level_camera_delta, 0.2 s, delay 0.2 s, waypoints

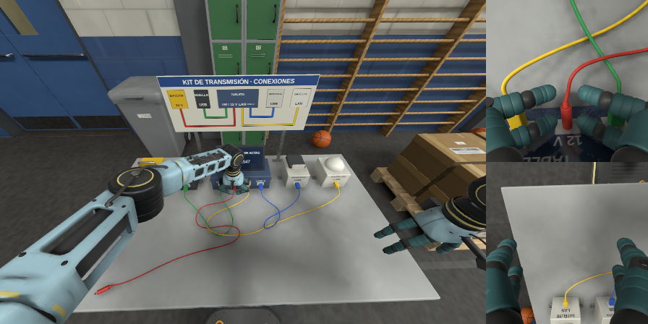R 425 434 152, 0 100 1, -100 0 -1, 112, tips 19 -66 131, 19 66 131, -19 67 131, -19 -66 131. L -41 604 427, -1 100 1, -100 -1 5, 20, tips 19 18 109, 19 -18 109, -19 -18 109, -19 18 109. Base. Camera 639, 0 70 71, 100 0 0

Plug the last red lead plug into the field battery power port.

R500500500500500500500i500500500m500500500r500500500 L499478493500500500501t500501501i500500500m500500500r500501500 B500500500
